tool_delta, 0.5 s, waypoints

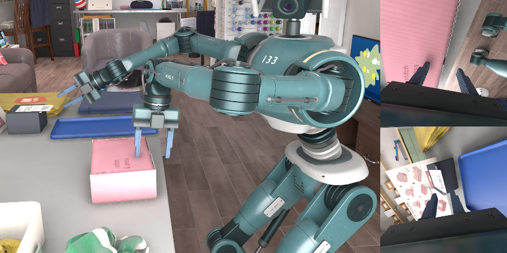R -441 378 1436, -87 48 -11, 48 88 3, 30. L -96 403 1005, -11 99 -2, 98 11 19, 66. Base. Camera 485, 0 32 95, 100 0 0

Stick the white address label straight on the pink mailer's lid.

R498500499501500499500 L470433446505537494456 B500500500
